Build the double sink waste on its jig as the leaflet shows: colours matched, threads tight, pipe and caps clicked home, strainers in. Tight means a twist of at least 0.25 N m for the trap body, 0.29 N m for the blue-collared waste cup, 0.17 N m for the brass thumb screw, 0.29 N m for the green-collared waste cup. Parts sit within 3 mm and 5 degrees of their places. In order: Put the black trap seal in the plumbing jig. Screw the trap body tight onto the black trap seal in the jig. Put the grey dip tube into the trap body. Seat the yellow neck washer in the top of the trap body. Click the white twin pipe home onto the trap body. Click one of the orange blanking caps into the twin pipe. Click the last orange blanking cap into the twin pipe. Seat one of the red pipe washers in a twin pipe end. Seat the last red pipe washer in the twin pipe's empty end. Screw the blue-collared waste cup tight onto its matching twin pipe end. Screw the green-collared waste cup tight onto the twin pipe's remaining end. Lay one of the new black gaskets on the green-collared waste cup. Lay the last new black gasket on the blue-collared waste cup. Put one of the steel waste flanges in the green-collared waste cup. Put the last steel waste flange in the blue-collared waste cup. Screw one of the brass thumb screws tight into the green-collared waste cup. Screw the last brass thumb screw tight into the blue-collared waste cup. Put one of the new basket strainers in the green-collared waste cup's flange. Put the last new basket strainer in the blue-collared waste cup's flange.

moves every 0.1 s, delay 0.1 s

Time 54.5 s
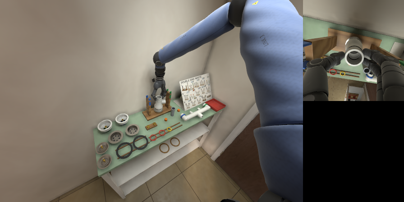C538 R516634432500600500580500560046t500465677i515534678m485534678e580488360 E492538

R499499499500517500500t500505500i500500501m500500499e517526510
R499499499500533500500t500505499i500496499m500495499
R499499499500544500500t500514496i500488497m500487497
R499499500500549499500t500522492i500481494m500480495
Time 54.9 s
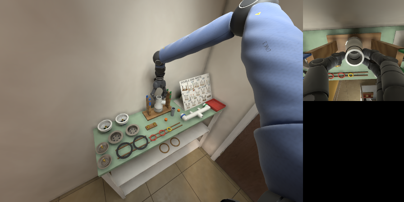C538 R516634432500600500598500521043t500468677i515533678m485534678e587496363 E492538

R499499500500551500500t500524491i500480494m500479494
R499499499500551500500t500525491i500480494m500479494
R500498499500551500500
R500498499500551500500e507518505
